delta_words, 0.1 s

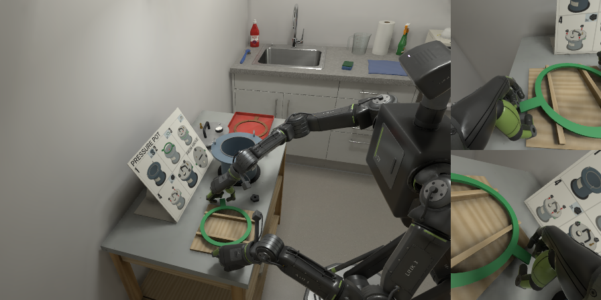R -58 891 874, 0 100 6, -99 1 -11, 21, tips 16 22 107, 17 72 107, 6 44 74, -10 40 67, -22 39 60. L -29 889 627, -6 87 49, 100 1 10, 21, tips 16 -22 107, 17 -72 108, 6 -44 74, -10 -40 66, -21 -39 60. Base. Camera 910, -3 59 81, 100 5 0

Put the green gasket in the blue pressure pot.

R down 2 close 7t501505499i500495500m500500500r500500500l500500500 L down 3 close 7t501495500i501505500m500500500r500500500l500500500 B500500500
